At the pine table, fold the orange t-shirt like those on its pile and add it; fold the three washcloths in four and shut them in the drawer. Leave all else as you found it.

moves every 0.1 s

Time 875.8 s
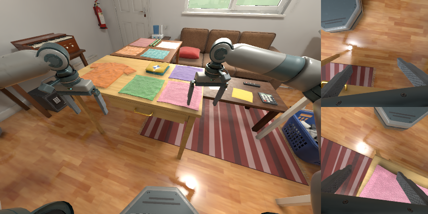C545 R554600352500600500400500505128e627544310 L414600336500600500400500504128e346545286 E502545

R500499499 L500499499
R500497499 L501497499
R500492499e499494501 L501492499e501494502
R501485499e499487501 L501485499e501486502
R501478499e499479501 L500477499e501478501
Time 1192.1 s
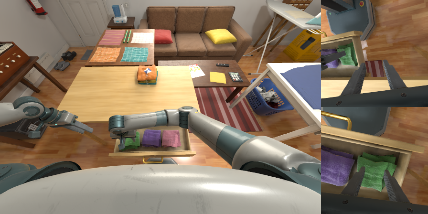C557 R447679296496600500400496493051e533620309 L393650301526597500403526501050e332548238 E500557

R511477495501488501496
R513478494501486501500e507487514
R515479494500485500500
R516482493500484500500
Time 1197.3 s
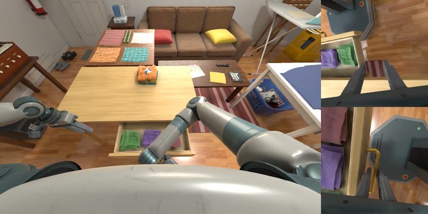C557 R486692265500600505502505400011e548613318 L393650301526597500403526501050e332548238 E500557

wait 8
R500500503501501500500
R500499506
R500499509502501500500
R500499513503501500500
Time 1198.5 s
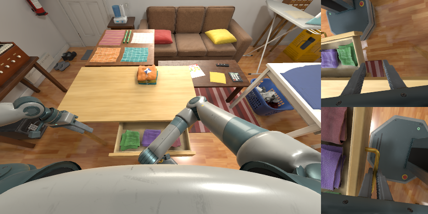C557 R486692265500600505502505400011e548613319 L393650301526597500403526501050e332548239 E500557

R500499517505501500500
R500499520506501500500
R500499521506501500500
R500499522506501500500
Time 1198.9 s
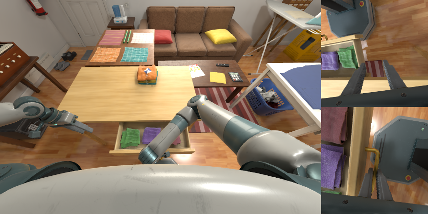C557 R486692270500600508502508400011e548612320 L393650301526597500403526501050e332548239 E500557

R500500523507501500500
R500500524507501500500
R500500526507501500500
R500500527507501500500
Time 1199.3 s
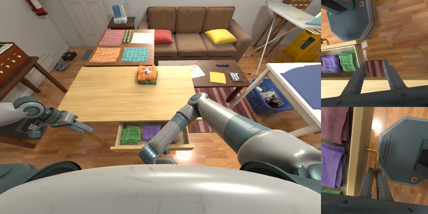C557 R486692275500599513502513401011e549610321 L393650301526597500403526501050e332548239 E500557

R500500528508501500500e498490507
R500500528508501500500
R500500529508501500500
R500500530508501500500
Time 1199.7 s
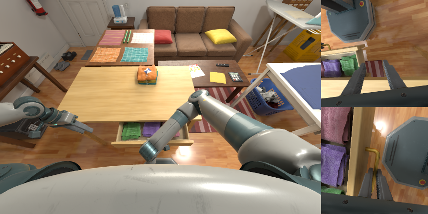C557 R486692284500598519502519402011e549607323 L393650301526597500403526501050e332548239 E500557

R500500530508501500500
R500500530508501500500
R500500530508501500500
R500499531509501500500
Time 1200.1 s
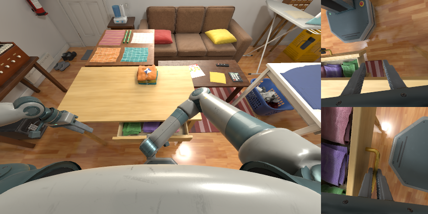C557 R486692292500597526502526403011e550604325 L393650301526597500403526501050e332548239 E500557

R500499530509501500500
R500499530508501500500e498491505
R500499529508501500500e498491505
R500499529508501500500e498492505
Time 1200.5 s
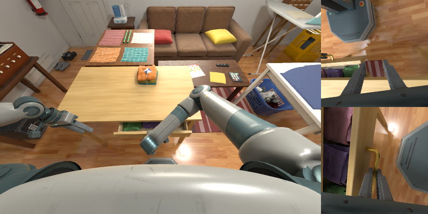C557 R485692301500594533502533406011e550602326 L393650301526597500403526501050e332548239 E500557

R501499528508501500500e499494504
R501499528508501500500e499495503
R501499527507501500500e499494503
R501499526507501500500
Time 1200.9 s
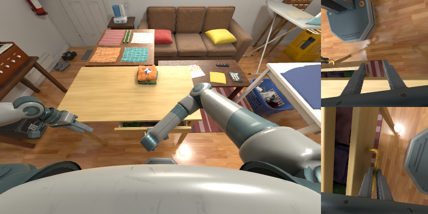C557 R485691308500592539502539408011e550600328 L393649301526597500403526501050e332548238 E500557

R501499525507501500500
R501499524507501500500
R501499523506501500500
R501499521506501500500
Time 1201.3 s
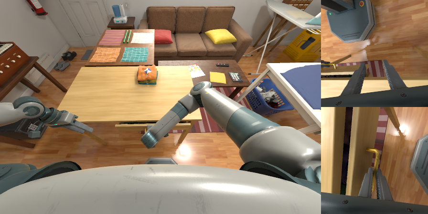C557 R485691315500590544502544410011e550598328 L393649301526597500403526501050e332548238 E500557

R501499519506501500500
R501499517
R501499516505501500500
R501499514
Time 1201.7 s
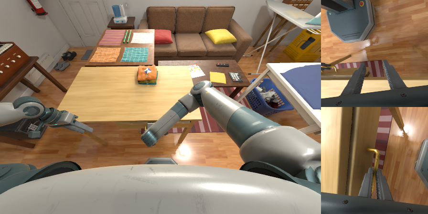C557 R485691319500588547502547412011e551598329 L393650301526597500403526501050e332548238 E500557

R501499511
hold
hold
hold
R501499507
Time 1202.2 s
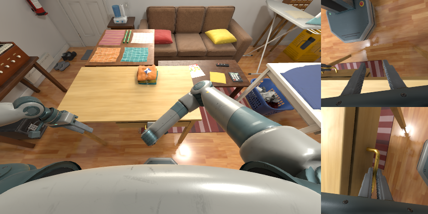C557 R485691321500588548502548412011e551597329 L393649301526597500403526501050e332548238 E500557

R501499509
R501499510
R501499511
R501499510
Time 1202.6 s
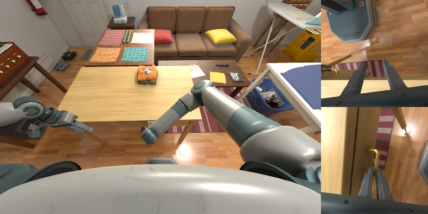C557 R485691322500588548502548412011e551597329 L393649301526597500403526501050e332548238 E500557

R501499510
R501499509
R501499510
hold
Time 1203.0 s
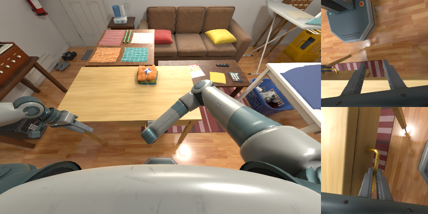C557 R485691323500588548502548412011e551597330 L393649301526597500403526501050e332548239 E500557

hold
R501499507503500500511
R501499505503500500519
R501499502e496499500
R501500496e495501499
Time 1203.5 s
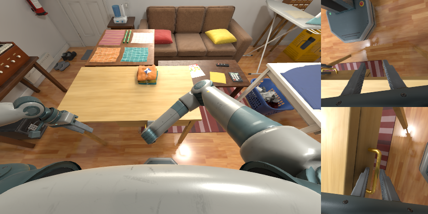C557 R485691323500587549502549413030e551597329 L393650301526597500403526501050e332548238 E500557

Re497500500
R501498495
R501492493
R500485490
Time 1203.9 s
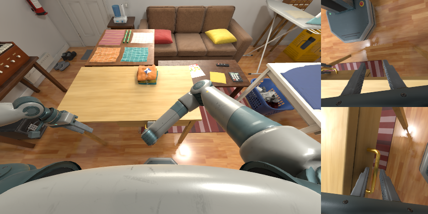C557 R485691322500587550502550413030e550597329 L393649301526597500403526501050e332547238 E500557

R500480488
R501478488
R501478487
R501478487
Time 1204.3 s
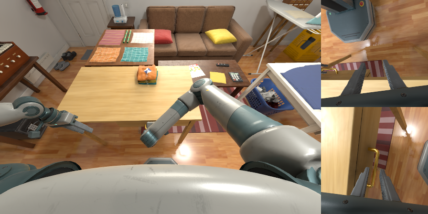C557 R485684318500587550502550413030e550595330 L393649301526597500403526501050e332547238 E500557

R500478487e493492503
R501479487500501500500e493492503
R501481488498501500500
R501483488496502501509
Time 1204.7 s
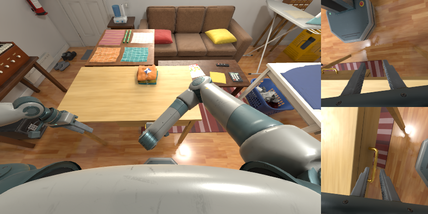C557 R485677314500587549501549413030e548593331 L393650301526597500403526501050e332548238 E500557

R502483488493502501500
R503482485492503501519
R505480482491503501500
R506479478490503501510
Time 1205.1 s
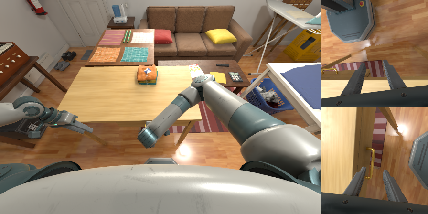C557 R486671309500591542498542409049e550590332 L393650301526597500403526501050e332548238 E500557

R507479475489503501500
R509480473489503501511
R510482472490503501500
R511483473491503501510e507498501
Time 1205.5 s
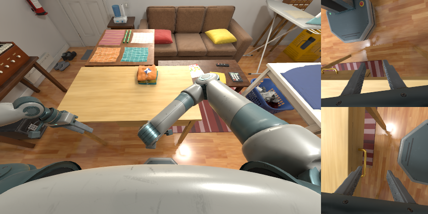C557 R488664300500596530494530405070e554590332 L393650301526597500403526501050e332548238 E500557

R510486475492503501500
R509488478493503501500
R506492484
hold
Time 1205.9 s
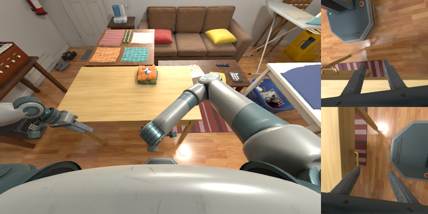C557 R491660293500598522491521403080e556590332 L393650301526597500403526501050e332548238 E500557

R501498497499500500500
hold
hold
R501500499
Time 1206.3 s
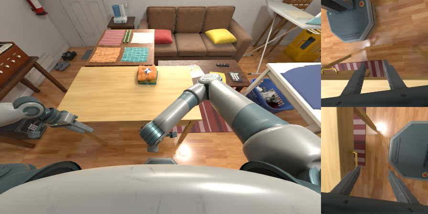C557 R491659292500598521491521403080e556590332 L393650301526597500403526501050e332548238 E500557

hold
hold
R502500499
hold
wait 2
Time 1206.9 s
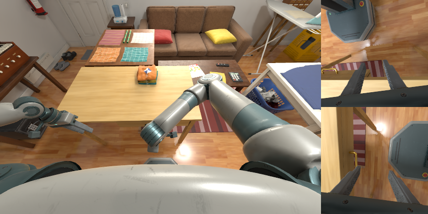C557 R492660292500598521491521403080e556590332 L393650301526597500403526501050e332548238 E500557

hold
hold
hold
hold
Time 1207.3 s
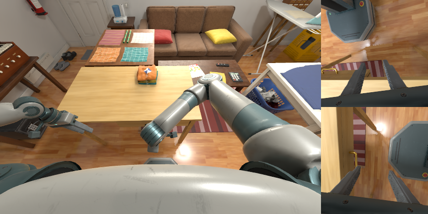C557 R492660292500598521491521403080e556590332 L393650301526597500403526501050e332548238 E500557

hold
